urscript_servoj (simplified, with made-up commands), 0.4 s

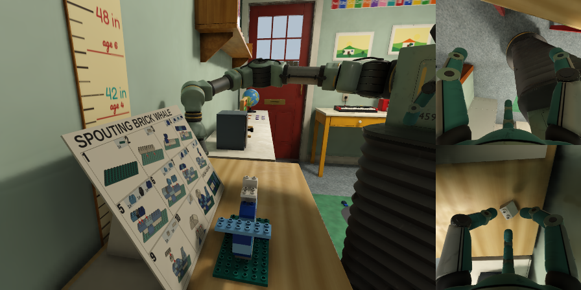R joints 100 58 -120 66 -101 87 -131, 531 -518 52, 0 0 -100, 34 -94 0, 46, tips 0 -31 147, 27 16 147, -26 15 146. L joints 106 31 -71 125 -110 130 -32, 345 114 277, 0 0 -100, 10 -100 0, 142, tips 0 82 147, 71 -41 147, -71 -41 147. Torso joints 274. Base. Camera 806 230 334, -43 -86 -27, -90 44 0
right: servoj([1.7509, 1.0165, -2.0858, 1.1584, -1.7687, 1.5107, -2.2778])
right: rq_move(173)
right: set_thumb([0.000, -0.031, 0.147])
right: set_index([0.027, 0.016, 0.147])
right: set_middle([-0.026, 0.015, 0.146])
left: servoj([1.8434, 0.5417, -1.2391, 2.1768, -1.9272, 2.2734, -0.5650])
left: rq_move(0)
left: set_thumb([0.000, 0.082, 0.147])
left: set_index([0.071, -0.041, 0.147])
left: set_middle([-0.071, -0.041, 0.147])
set_torso([0.274])
set_base([0.000, 0.000, 0.0000])

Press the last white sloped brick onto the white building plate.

right: servoj([1.7293, 0.9785, -2.0786, 1.0814, -1.7476, 1.5160, -2.3200])
right: rq_move(172)
left: servoj([1.8434, 0.5415, -1.2385, 2.1775, -1.9269, 2.2735, -0.5641])
set_base([0.000, 0.000, -0.0001])
